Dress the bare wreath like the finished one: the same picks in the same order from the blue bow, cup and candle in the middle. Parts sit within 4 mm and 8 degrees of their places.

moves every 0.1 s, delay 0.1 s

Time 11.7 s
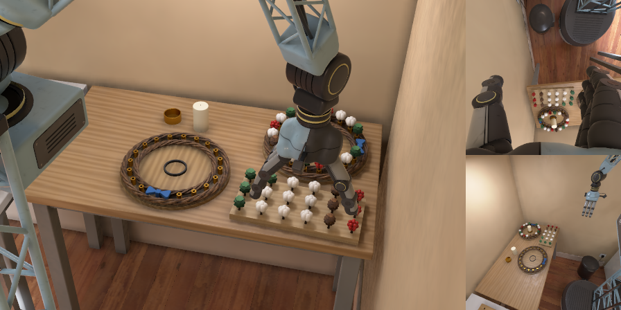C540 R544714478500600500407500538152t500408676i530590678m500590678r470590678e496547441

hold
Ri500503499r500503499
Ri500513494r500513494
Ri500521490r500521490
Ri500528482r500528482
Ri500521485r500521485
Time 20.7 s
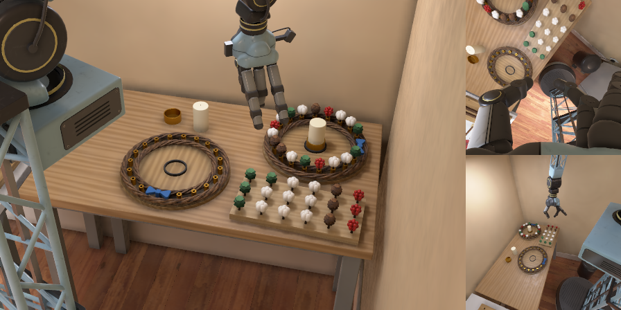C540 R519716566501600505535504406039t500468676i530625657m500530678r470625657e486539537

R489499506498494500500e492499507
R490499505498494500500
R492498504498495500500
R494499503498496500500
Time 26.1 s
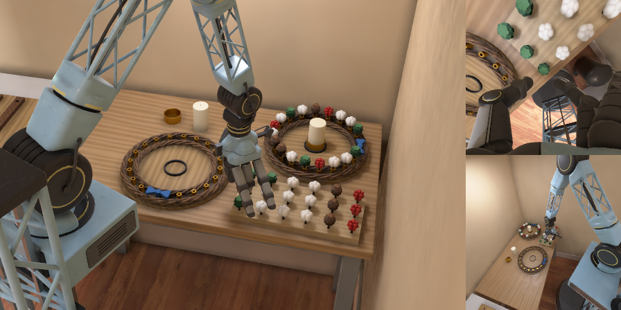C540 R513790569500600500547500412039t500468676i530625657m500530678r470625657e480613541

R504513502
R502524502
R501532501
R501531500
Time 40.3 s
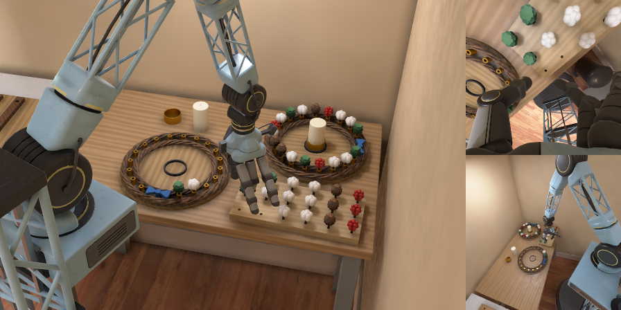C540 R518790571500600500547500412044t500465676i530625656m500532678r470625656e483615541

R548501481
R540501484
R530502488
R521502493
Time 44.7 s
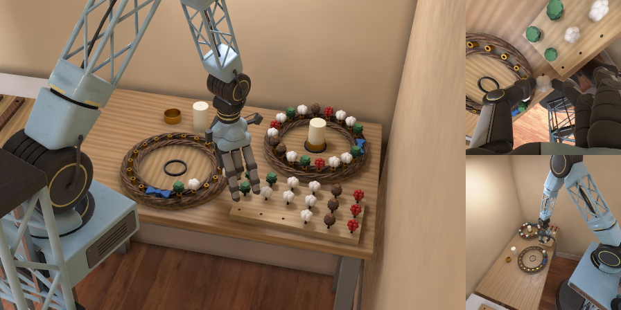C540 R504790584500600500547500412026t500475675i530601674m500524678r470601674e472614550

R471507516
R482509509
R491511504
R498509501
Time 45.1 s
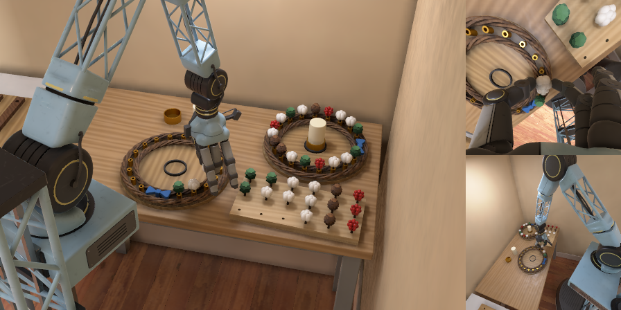C540 R492792591500600500547500412026t500475675i530599675m500524678r470599675e465615557

R500505501
hold
hold
hold
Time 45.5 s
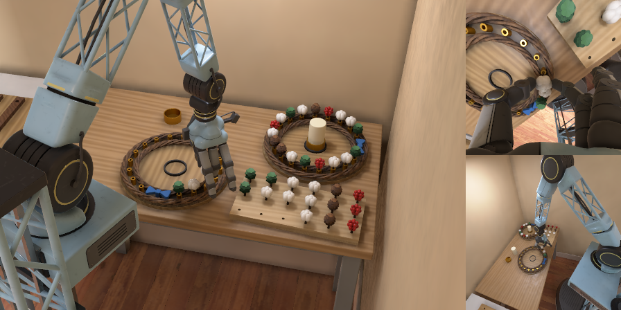C540 R491795591500600500547500412026t500475675i530599675m500524678r470599675e466617559

R500504500
R499507500
R500510500
R500509500
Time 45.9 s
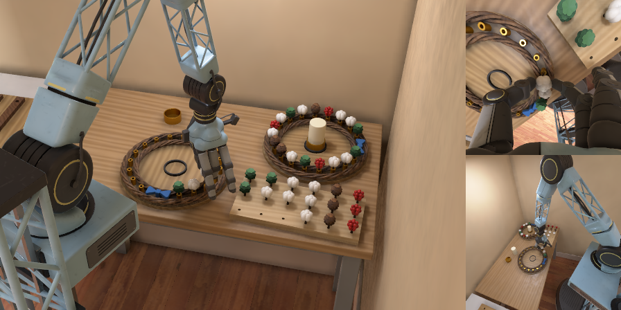C540 R491797591500600500547500412026t500475675i530599675m500524678r470599675e466618560

R500506499
hold
hold
hold
R500507500t500511497m500482494
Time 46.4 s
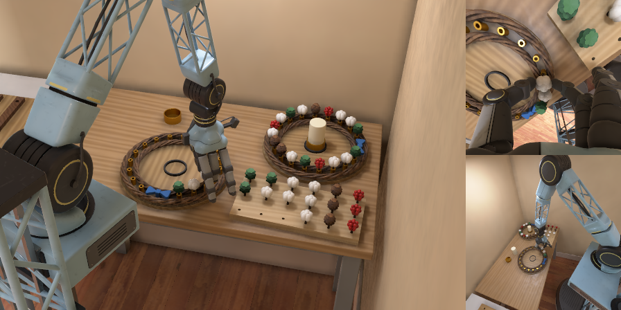C540 R491799591500600500547500412026t500475675i530599675m500524678r470599675e467620561

R500513501t500501500m500499500
R500512501t500499500m500501500
R500506501
Rt500499499m500500499
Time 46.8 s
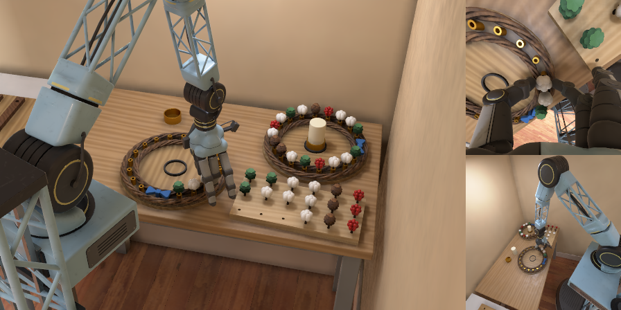C540 R491803591500600500547500412029t500473676i530599675m500526678r470599675e469623563

R500500500
R501499500t500496500m500503500
R501496499t500496500
R503489499500499500500t500497500
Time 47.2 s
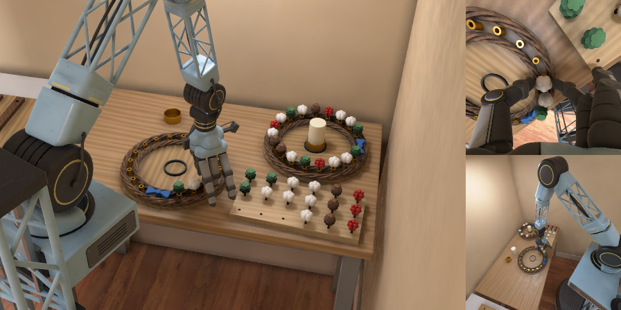C540 R491803591500600500547500412032t500472675i530599675m500527678r470599675e469623564

R507481499500497500500i500512493r500512493e499486486
R516476498500493500500i500518488r500518488e504484480
R526475497500488500500i500518488r500518488e511485476
R535480497500484500500i500515489r500515489
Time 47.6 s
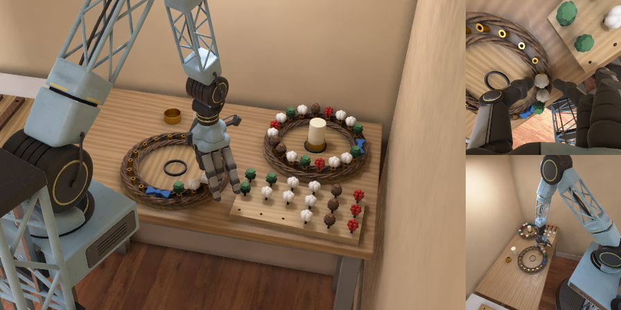C540 R494796591500600500551500414037t500469675i530608670m500529678r470608670e469619559

R539487496500482500500t500499501i500510492r500510492
R541494495500481501500i500506495r500506495
R541498496500481501500
R542500496500481500500i500502498r500502498
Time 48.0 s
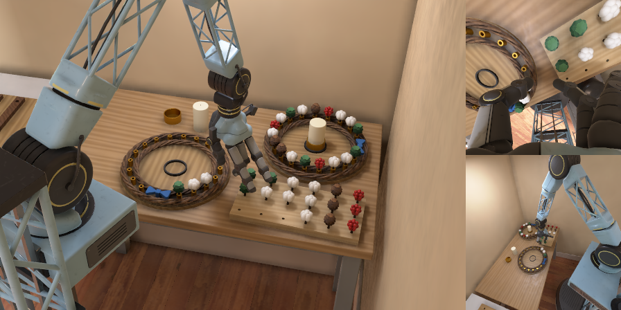C540 R509790589500600500571500429038t500468676i530622659m500529678r470622659e478617550

R540501496500481500500
R541500496500481500500
R541500495501481500500i500503497r500503497
R541500495501481500500
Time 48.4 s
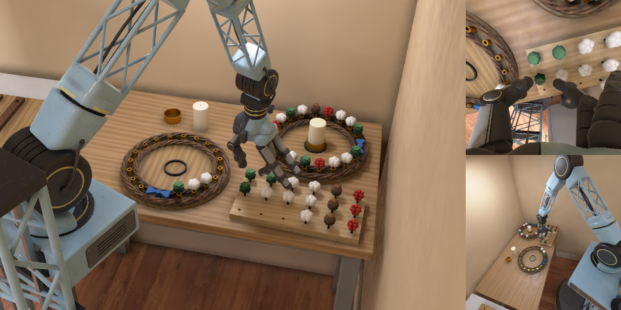C540 R526790588500600500587500451038t500468676i530622659m500529678r470622659e489621543

R540500495500481500500e527512480
R540500496500481500500e526514481
R541500496501482499500e525514481
R541500495501482499500e525515481
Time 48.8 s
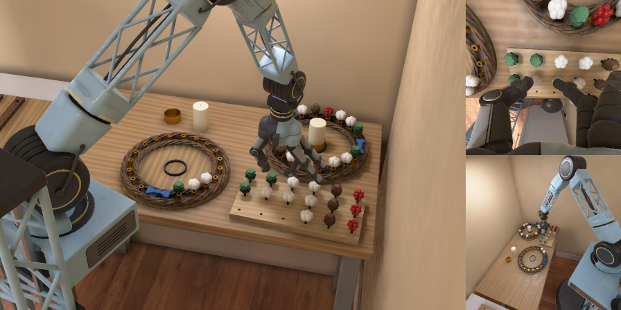C540 R542790586499600500597500477038t500468676i530622659m500529678r470622659e500626536

R541500496500481500500
R541500496500481500500
R541500496500481500500
R540501495501481500500
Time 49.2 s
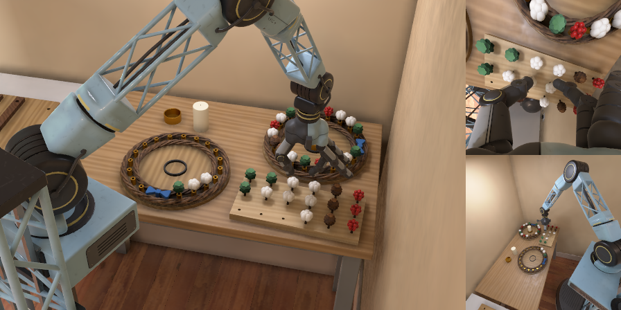C540 R559790584500600500600500503038t500468676i530622659m500529678r470622659e510633528

R540501496501482500500
R535502496501484499500
R527502497500487499500
R519502497500491499500
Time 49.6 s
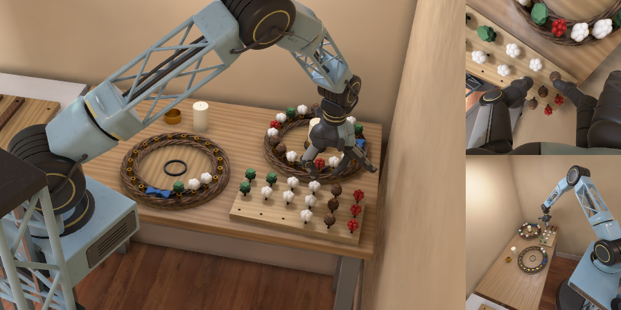C540 R575791583499600500596501529038t500468676i530622659m500529678r470622659e519641522

R514502499500494500500
R509502500500496500500
R504502500
R501501500
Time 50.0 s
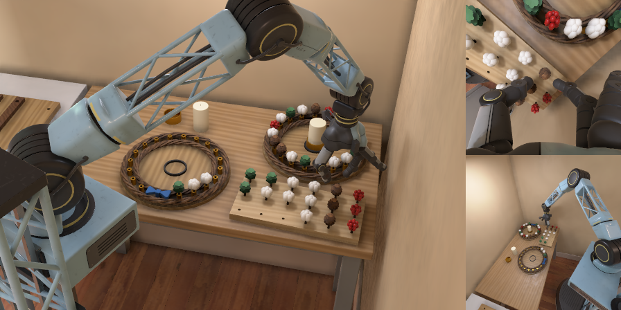C540 R581792582499600500592501539038t500468676i530622659m500529678r470622659e522645521

hold
hold
R500510499
R500520499
R500527499e509518502
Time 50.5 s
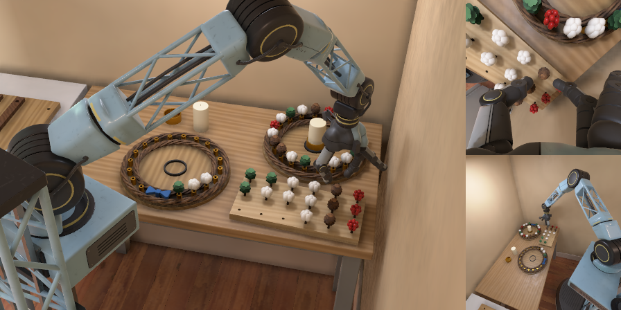C540 R582793582500600500592500539038t500468676i530622659m500529678r470622659e523646521

R500524500
R500518499
R500511500
hold
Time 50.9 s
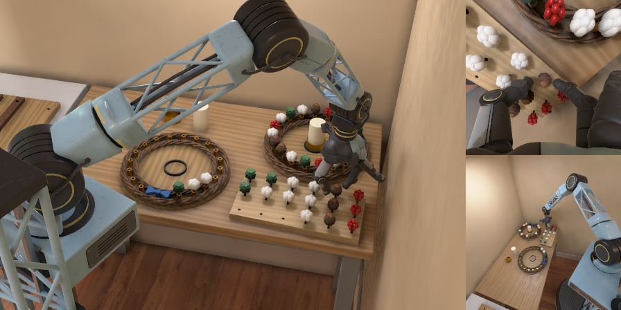C540 R582803581500600500592501539038t500468676i530622659m500529678r470622659e526652522

hold
hold
hold
R500501500t500502500i500503497m500499500r500503497
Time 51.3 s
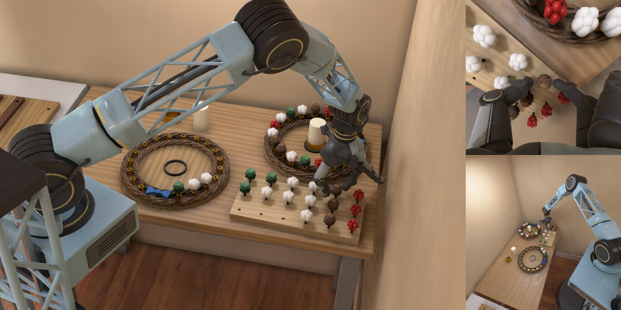C540 R582804581500600500592500539038t500468676i530622659m500529678r470622659e526653522

Rt500506500m500495500
hold
Rt500506500i500503497m500495500r500503497
Rt500506500m500495500
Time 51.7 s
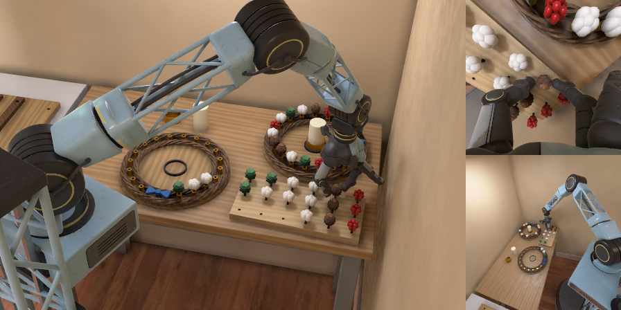C540 R582804581500600500592500539030t500472676i530622660m500525678r470622660e526653523

R500498500t500506500m500495500
R500492500t500504498i500503497m500494498r500503497
R500483501t500512495i500500499m500481492r500500499
R497471501t500519491i500496503m500468485r500496503
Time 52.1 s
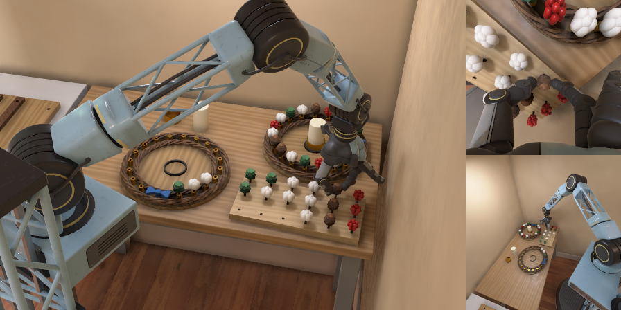C540 R582802582500600500592500539025t500475676i530621661m500524678r470621661e526652522

R491463503t500522491i500494505m500466484r500494505
R478461507i500494504r500494504
R465465512i500496503r500496503
R454477516i500496503r500496503e477470506
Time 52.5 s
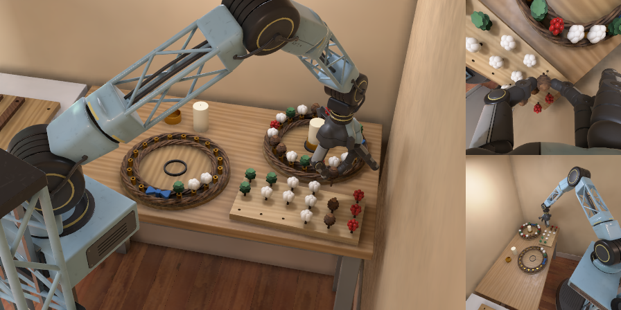C540 R576788583500600500592500539023t500477675i530612667m500523677r470612667e520642521

R449487519i500494504r500494504e478476511
R446496519i500497502r500497502e479481515
R445499519
R445500518i500499500r500499500
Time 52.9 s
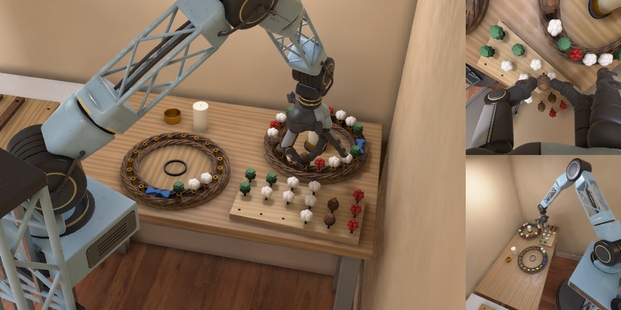C540 R555783591500600500592500539023t500477675i530607671m500523677r470607671e511631525

R446500519
R446500519i500498501r500498501
R445500519i500495503r500495503e477488518
R445499519e477489518
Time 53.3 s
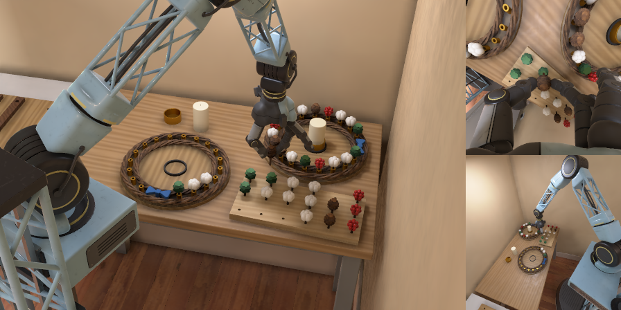C540 R533783598500600500592500539023t500477675i530606671m500523677r470606671e501625533

R446500519e476491520
R446504519e476494522
R449509517e477498524
R458514514e483503523
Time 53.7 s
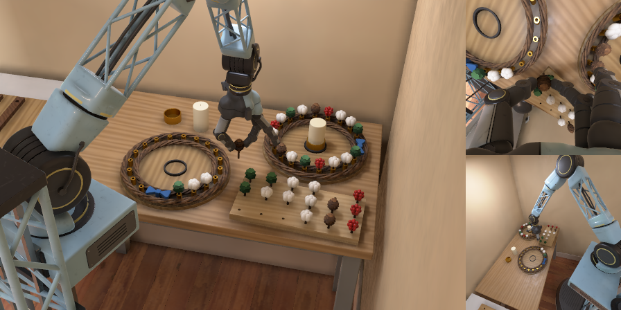C540 R511784606500600500592500539023t500477675i530602674m500523677r470601674e490621542

R470518510e490507521
R484519506e497510516
R494516502e501509511
R499511500e502507506
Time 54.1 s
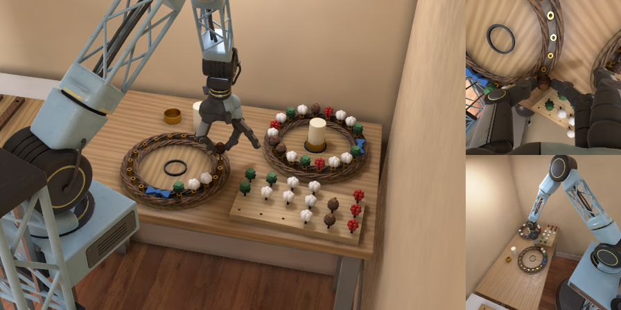C540 R500791610500600500592500539023t500477675i530601674m500523677r470601674e485623551

R499506500e501504503
Re501501501
hold
hold
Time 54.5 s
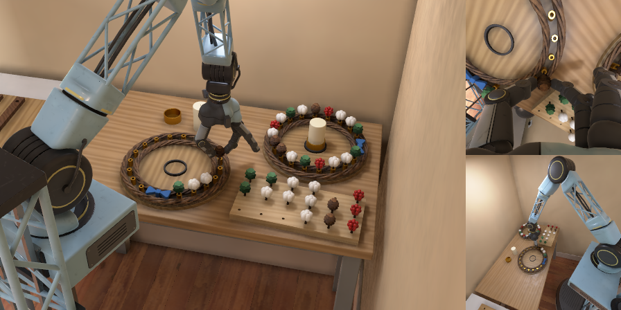C540 R500794610500600500592500539023t500477675i530601674m500523677r470601674e486625552

hold
R501503500
R501506500
R501509500
R500509500
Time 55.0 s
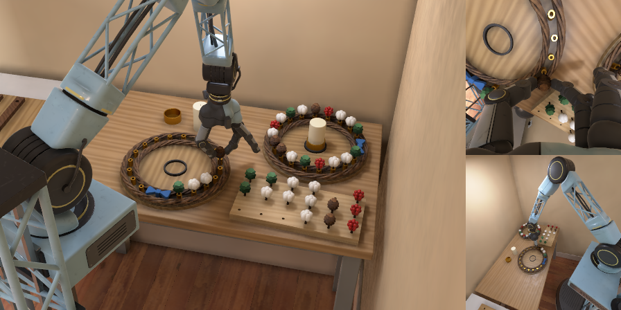C540 R500795610500600500592500539023t500477675i530601674m500523677r470601674e486626553

R500506499
hold
hold
hold
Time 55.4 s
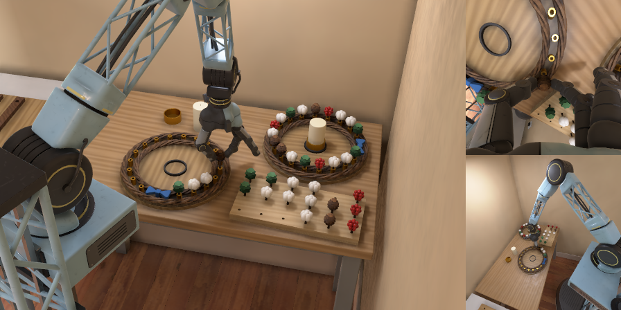C540 R500797610500600500592500539023t500477675i530601674m500523677r470601674e487628555

R500507500t500516494m500474489
R500513500t500505498m500491497
R500513500t500499500m500500501
R500506500m500501500
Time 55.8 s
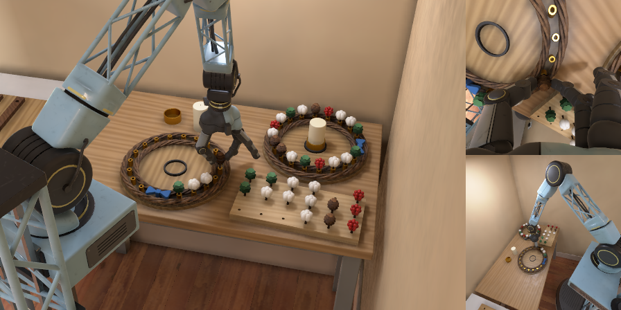C540 R500801610499600500592501539024t500476675i530601674m500523678r470601674e487629556

R500501500t500499500
Rm500500499
R500499501t500497500m500502500
R500496500t500492500i500508495m500507500r500508495
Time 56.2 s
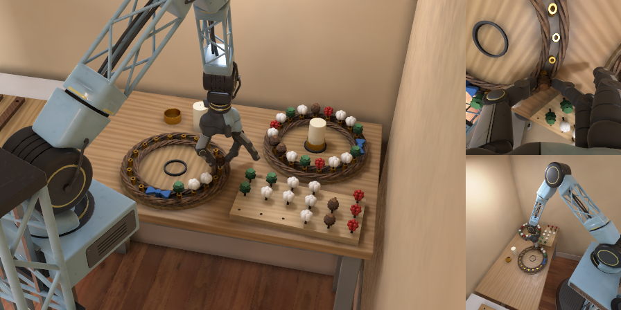C540 R500802610500600500592500539028t500474675i530601674m500525678r470601674e487630557

R502489499t500490500i500513491m500508500r500513491
R505481498t500493500i500518488m500505500r500518488
R514474495t500497500i500514490r500514490
R524473491500501500500i500511491r500511491e509485473
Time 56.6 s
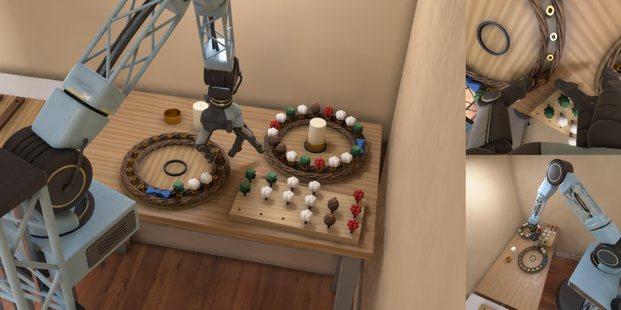C540 R501796609500600500592500539043t500466675i530615665m500532678r470615665e487628554

R536477487i500506494r500506494e516491471
R544484484500502500500i500504496r500504496e520497472
R549492482500502500500
R550497482500502500500i500502499r500502499
